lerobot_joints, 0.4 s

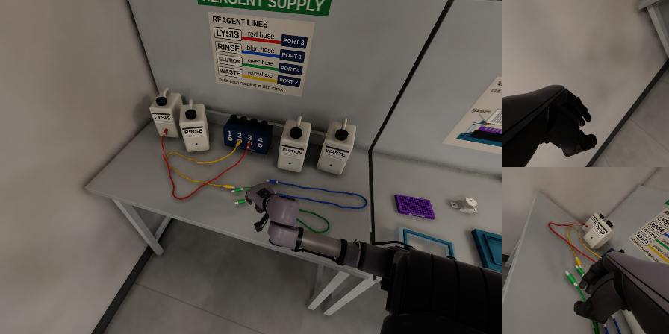R joints -20 33 114 -8 -58 46, 415 -471 919, 14 -20 -97, 90 -39 21, 23, tips 15 28 125, 22 66 126, 5 66 125, -11 40 66, -27 38 60. L joints 10 15 125 0 -95 0, 481 373 1050, 5 26 -97, -100 -3 -6, 23, tips 15 -28 125, 22 -66 125, 5 -66 126, -11 -40 66, -27 -38 59. Torso joints 527. Base. Head -60 48. Camera 199 -68 1639, 34 -58 -74, -86 -50 0
{"right_j1.pos": -19.5, "right_j2.pos": 33.3, "right_j3.pos": 114.3, "right_j4.pos": -7.8, "right_j5.pos": -57.8, "right_j6.pos": 46.3, "right_grip.pos": 24, "right_thumb_x.pos": 15.2, "right_thumb_y.pos": 27.9, "right_thumb_z.pos": 124.6, "right_index_x.pos": 22.2, "right_index_y.pos": 66.1, "right_index_z.pos": 125.7, "right_middle_x.pos": 5.0, "right_middle_y.pos": 65.6, "right_middle_z.pos": 125.5, "right_ring_x.pos": -11.3, "right_ring_y.pos": 40.2, "right_ring_z.pos": 66.0, "right_little_x.pos": -27.0, "right_little_y.pos": 37.6, "right_little_z.pos": 60.0, "left_j1.pos": 10.4, "left_j2.pos": 15.1, "left_j3.pos": 124.7, "left_j4.pos": 0.1, "left_j5.pos": -95.1, "left_j6.pos": -0.1, "left_grip.pos": 24, "left_thumb_x.pos": 14.9, "left_thumb_y.pos": -28.0, "left_thumb_z.pos": 124.7, "left_index_x.pos": 22.2, "left_index_y.pos": -65.9, "left_index_z.pos": 125.0, "left_middle_x.pos": 5.0, "left_middle_y.pos": -66.4, "left_middle_z.pos": 125.6, "left_ring_x.pos": -11.3, "left_ring_y.pos": -40.2, "left_ring_z.pos": 65.6, "left_little_x.pos": -27.0, "left_little_y.pos": -37.6, "left_little_z.pos": 59.2, "t1.pos": 527.1, "forward.pos": 0.0, "left.pos": 0.0, "turn_left.pos": 0.0, "pan.pos": -59.9, "tilt.pos": 48.1}

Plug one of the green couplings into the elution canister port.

{"right_j1.pos": -6.6, "right_j2.pos": 35.6, "right_j3.pos": 102.5, "right_j4.pos": 6.4, "right_j5.pos": -61.6, "right_j6.pos": 57.5, "right_grip.pos": 24, "right_thumb_x.pos": 15.3, "right_thumb_y.pos": 28.3, "right_thumb_z.pos": 124.5, "right_index_x.pos": 21.9, "right_index_y.pos": 66.3, "right_index_z.pos": 125.7, "right_middle_x.pos": 5.0, "right_middle_y.pos": 66.2, "right_middle_z.pos": 125.3, "right_ring_x.pos": -11.3, "right_ring_y.pos": 40.2, "right_ring_z.pos": 65.3, "right_little_x.pos": -27.1, "right_little_y.pos": 36.9, "right_little_z.pos": 59.5, "left_j1.pos": 10.3, "left_j2.pos": 15.2, "left_j3.pos": 124.8, "left_j4.pos": 0.3, "left_j5.pos": -95.1, "left_j6.pos": 0.0, "left_grip.pos": 25, "left_thumb_x.pos": 14.8, "left_thumb_y.pos": -28.1, "left_thumb_z.pos": 124.7, "left_index_x.pos": 22.5, "left_index_y.pos": -66.7, "left_index_z.pos": 124.9, "left_middle_x.pos": 5.0, "left_middle_y.pos": -66.6, "left_middle_z.pos": 125.8, "left_ring_x.pos": -11.4, "left_ring_y.pos": -40.2, "left_ring_z.pos": 65.7, "left_little_x.pos": -27.1, "left_little_y.pos": -37.5, "left_little_z.pos": 58.9, "t1.pos": 527.1, "forward.pos": 0.0, "left.pos": 0.1, "turn_left.pos": 0.0, "pan.pos": -59.7, "tilt.pos": 48.2}
